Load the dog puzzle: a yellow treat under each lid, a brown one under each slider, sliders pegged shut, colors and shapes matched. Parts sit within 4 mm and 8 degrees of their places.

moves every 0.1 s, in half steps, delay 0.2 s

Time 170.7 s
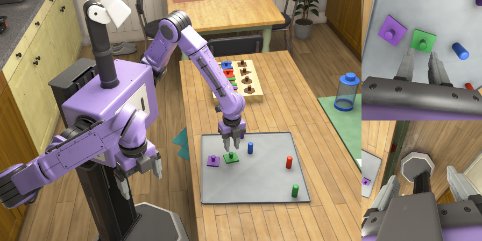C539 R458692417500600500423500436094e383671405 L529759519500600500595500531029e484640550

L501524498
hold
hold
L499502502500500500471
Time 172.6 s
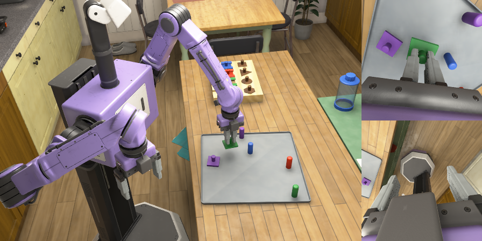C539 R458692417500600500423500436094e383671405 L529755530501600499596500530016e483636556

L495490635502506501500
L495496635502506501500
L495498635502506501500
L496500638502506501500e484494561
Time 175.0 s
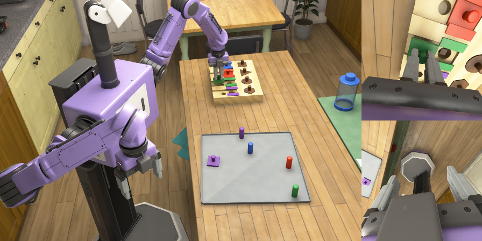C539 R458692418500600500423500436094e383671405 L526756646500600500599500513016e492639599

L498510499
L498518499
L498524499
L500522500
L500518500
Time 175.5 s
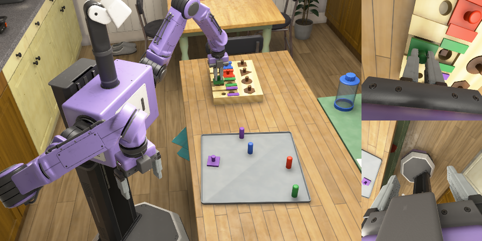C539 R458692417500600500423500436094e383671405 L526757646500600500599500513016e493640600

L500516500
L500512500
hold
hold
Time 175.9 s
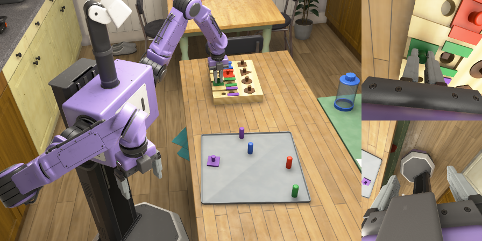C539 R458692418500600500423500436094e383671405 L526761646500600500599500513016e494642602

hold
L511502501
L524502500
L544502501
L557502501
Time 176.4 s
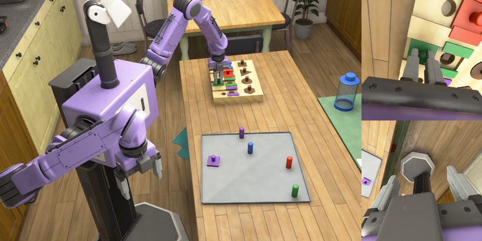C539 R458692417500600500423500436094e383671405 L526761646500600500599500513016e495642602

L562502501
L557502501
L542502500
L528502502
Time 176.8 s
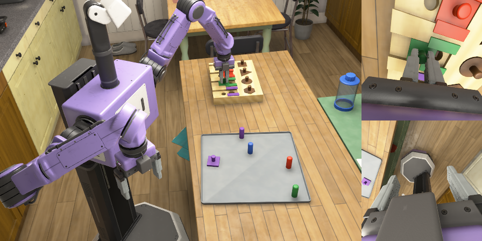C539 R458692417500600500423500436094e383671405 L534761646500600500599500513016e498645602

L515502501
hold
hold
hold
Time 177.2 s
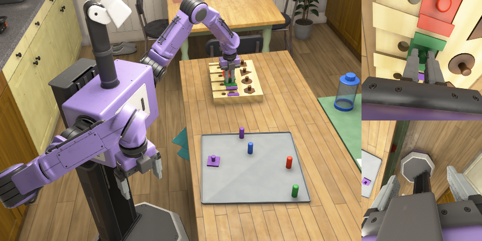C539 R458692417500600500423500436094e383671405 L540761646500600500599500513016e501647602

L500502500500500500513
hold
hold
hold
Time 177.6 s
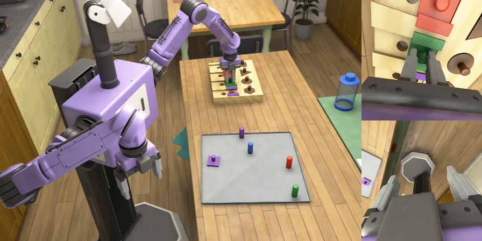C539 R458692417500600500423500436094e383671405 L540761646500600500599500513030e501647602

hold
hold
L500474500
L499452493e487476472
L497446456500498500500
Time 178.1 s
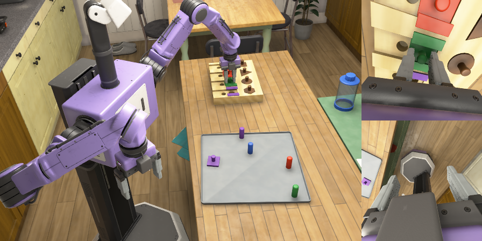C539 R458692417500600500423500436094e383671405 L540761646500600500599500513029e501647602

L491456412500494500500
L488474377500490500500
L486486362500486500500
L484494357499484502500e472474400
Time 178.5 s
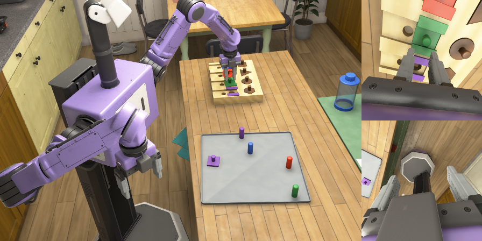C539 R458692418500600500423500436094e383671405 L540753638500600500599500515029e498642595

L483498354499484502500e471480399
L481500354499484502500e466484399
L480500353499484502500e461488406
L477500354500484500500e455492410
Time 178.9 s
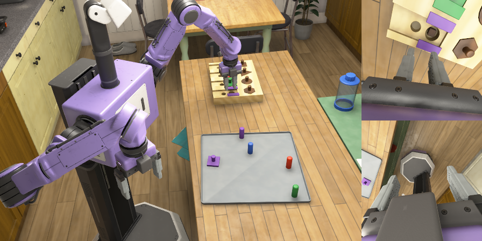C539 R458692418500600500423500436094e383671405 L537752614500600500597500523029e493637579

L474500355498484499500e449496411
L472502354497484501500
L472502356497484501500
L470502355497484501500e439498446
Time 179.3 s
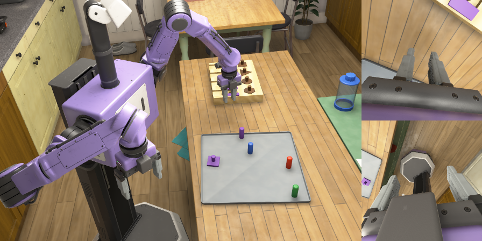C539 R458692417500600500423500436094e383671405 L534752590500600501595499532029e486635562

L467500356497484501500e441492470
L464500357497484501500e448488488
L463500356497484501500e457488497
L463500356498484499500e465490499
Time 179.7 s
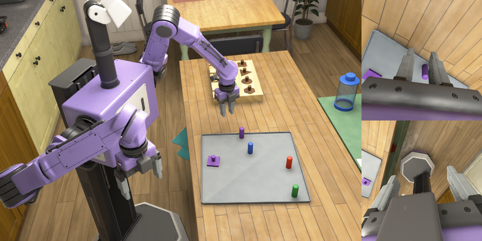C539 R458692417500600500423500436094e383671405 L529752565500600501591500541029e475635551

L461500355498484499500e473494500
L458498356497484501500e483498498
L457498358497484501500e491500496
L459498367497484501500e501502494
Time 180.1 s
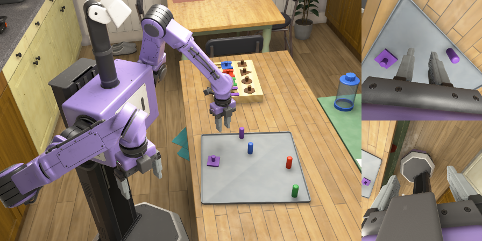C539 R458692417500600500423500436094e383671405 L522753542500600501587499549029e468634550

L462500380497484501500e509504495
L468500405497486501500e514504498
L478500430497488501500e515504501
L489500459e513502502
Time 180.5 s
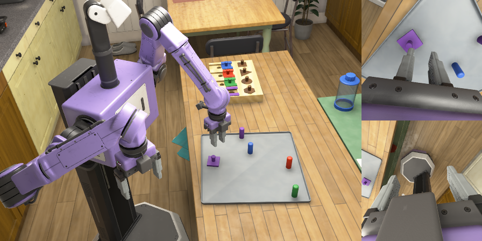C539 R458692417500600500423500436094e383671405 L515753521500600501582499557029e467634548

L494500480e508500502
Le504500502
hold
hold
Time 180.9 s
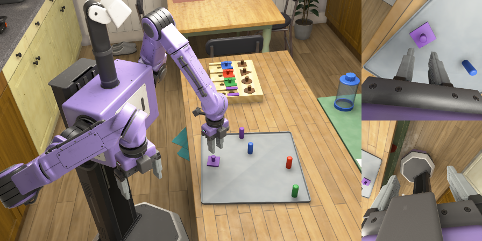C539 R458692417500600500423500436094e383671405 L513753514500600500580500560029e469635548

L493522514e521500508
L486548524e540506510
L486574524e561518503
L491584514e569530491
L496570505e556530485
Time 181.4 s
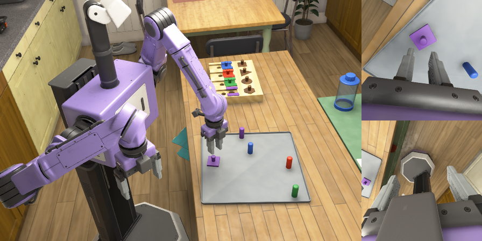C539 R458692417500600500423500436094e383671405 L512756515500600500580500561029e472635549

L497548501e536524484
L500524500e516512490
Le505506494
hold
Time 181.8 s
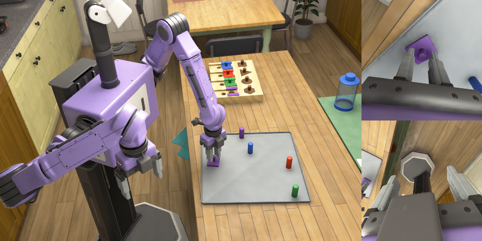C539 R459692417500600500423500436094e383671405 L511768517499600500580501561029e482640547

L500500500500500500471
L500500500
hold
hold
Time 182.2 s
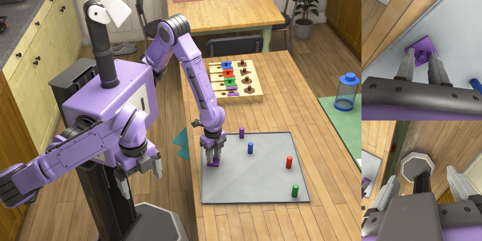C539 R458692418500600500423500436094e383671405 L511769517500600500580500561017e482641546

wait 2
L501476503500508500500
L506452512500518500500
L516430536500530500500
L526424566500538500500
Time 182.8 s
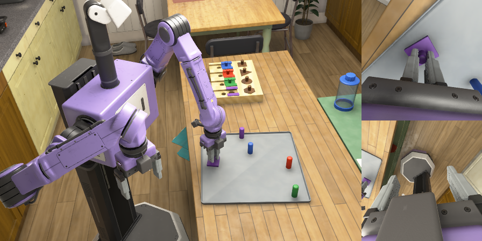C539 R458692417500600500423500436094e383671405 L511768517500600500580500560016e482640547

L539434594500542500500
L548452614500546500500
L550470626502546501500
L550482632503546499500
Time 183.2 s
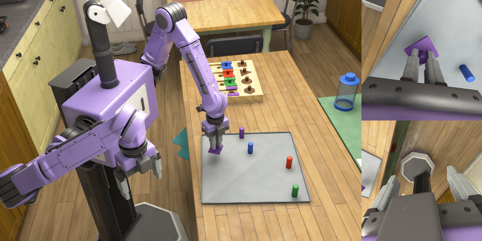C539 R458692417500600500423500436094e383671405 L515756526500600499590500543016e480633560

L545490637503546499500
L540496639501546498500
L531500635502544501500e498506597
L526502630502542501500e485496541
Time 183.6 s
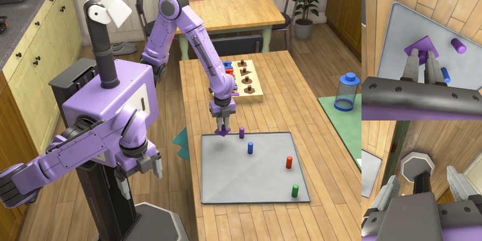C539 R458692417500600500423500436094e383671405 L524752547500600499598500517016e482631580

L519500631503542499500e474488490
L517498635503544499500e474486467
L510496640501546498500e482490473
L506496645501546498500e491496491
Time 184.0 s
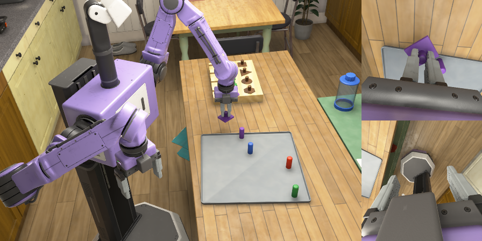C539 R458692418500600500423500436094e383671405 L528752569499600499600501492016e481631590

L500498648501546498500e497498505
L495498649503546499500e503502517
L491500644503546499500e506506525
L487500638503546499500e509508531
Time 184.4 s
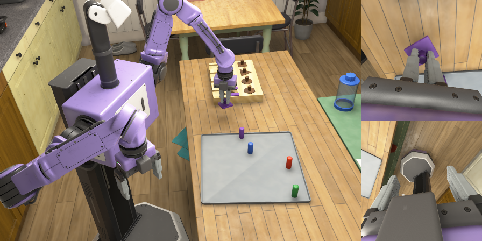C539 R458692417500600500423500436094e383671405 L529752593500600499594500466016e478630589

L486504626503542499500e510510534
L486508608503534499500e512512535
L490516577503524499500e516514527
L494522544
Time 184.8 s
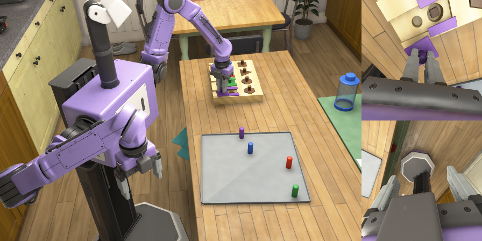C539 R458692417500600500423500436094e383671405 L528752615500600499582499443016e479632595

L498520517
hold
hold
hold
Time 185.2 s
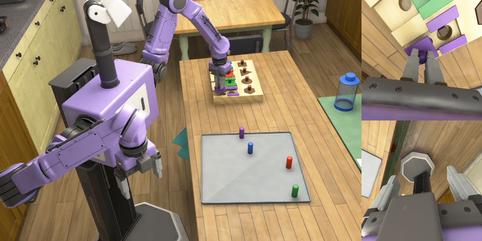C539 R458692418500600500423500436094e383671405 L526755625500600500576500434016e482634599

L499510502
L499520502
L499524502
L499522502
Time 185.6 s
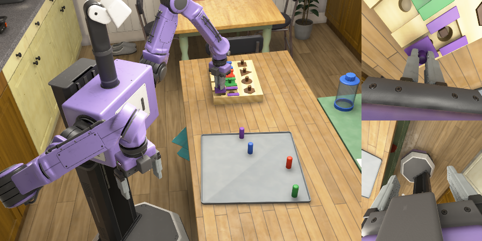C539 R458692417500600500423500436094e383671405 L526756625500600500576500434016e483634599

L500520500
L498518499
L500512500
L500506500
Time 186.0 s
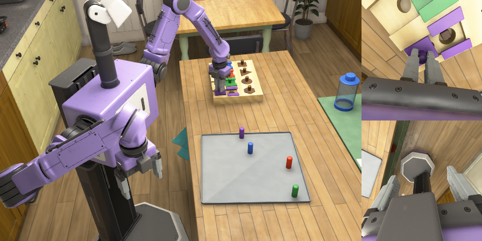C539 R458692417500600500423500436094e383671405 L526760626500600500576500434016e485636601

hold
hold
L511502501
L524502500
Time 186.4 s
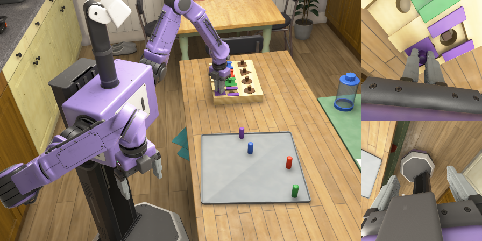C539 R458692417500600500423500436094e383671405 L526761626500600500576500434016e486636601

L544502501
L557502501
L562502501
L557502501
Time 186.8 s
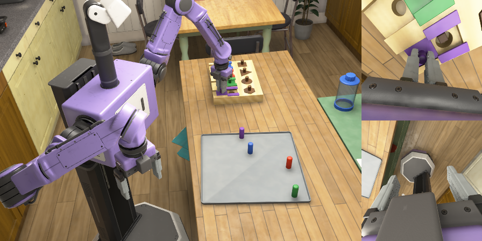C539 R458692417500600500423500436094e383671405 L529761626500600500575500434016e488637602

L542502500
L529502500
hold
hold
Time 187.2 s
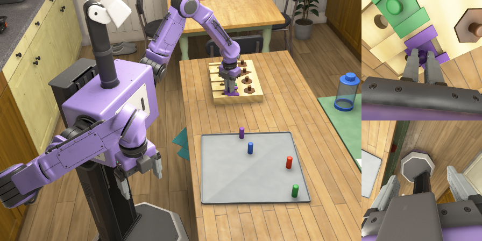C539 R458692417500600500423500436094e383671405 L539761626500600500576500434016e492640602

hold
hold
L502502501500500500513
hold
hold
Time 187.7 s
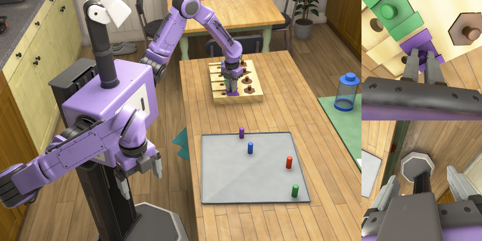C539 R458692417500600500423500436094e383671405 L540761626500600500576500434016e493641602

hold
hold
L498498499
hold
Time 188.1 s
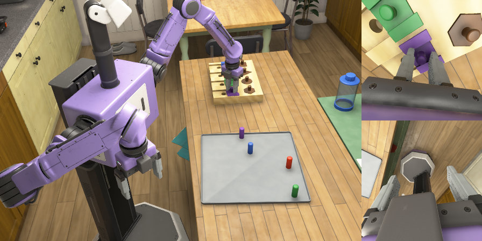C539 R458692418500600500423500436094e383671405 L541762626500600500576500434029e494641602

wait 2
L500478500
L501456494
L502448463e474472461
L504456427500500500504e481472442
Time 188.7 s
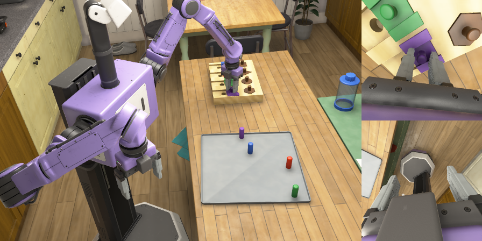C539 R458692418500600500423500436094e383671405 L541761626500600500576500434029e493641602

L507472393
L509486376
L509494369
L509498369
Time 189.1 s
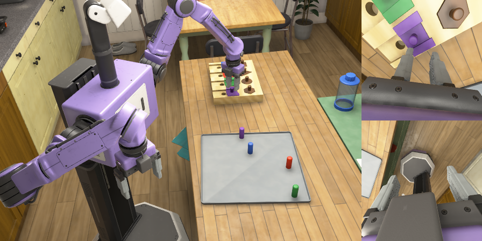C539 R458692418500600500423500436094e383671405 L541753616500600500576500435033e489636594

L508498368
L508500368e498500426
L508500367
L508500367
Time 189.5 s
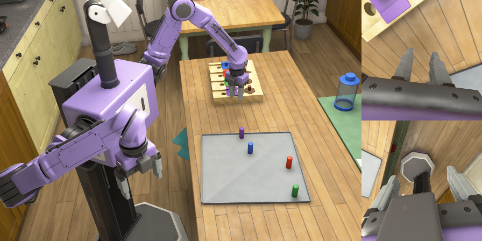C539 R458692418500600500423500436094e383671405 L543752594500600501576500434033e489634582

L509500365
L508500367
L510500367e495516431
L510500367
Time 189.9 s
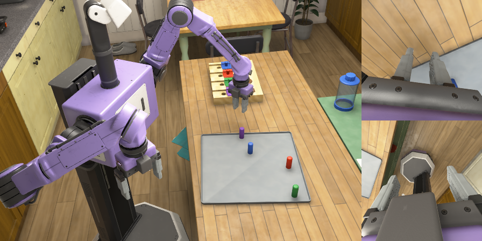C539 R458692417500600500423500436094e383671405 L544752572500600501576501435033e488635569

L510500367
L508500367
L509500376
L506502390
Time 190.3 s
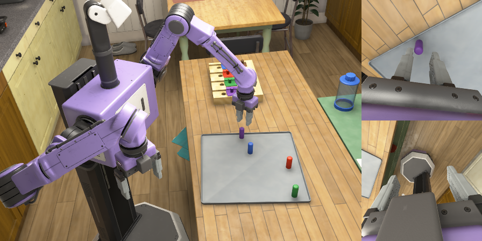C539 R458692417500600500423500436094e383671405 L546752550500600501576501435033e487638557

L506502414
L505502438e508512484
L504500464e508506497
hold
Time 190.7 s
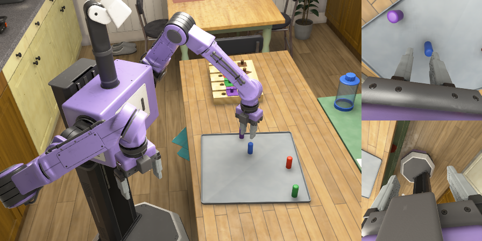C539 R458692417500600500423500436094e383671405 L547752530500600501576500434033e487642549

hold
hold
hold
L505524507
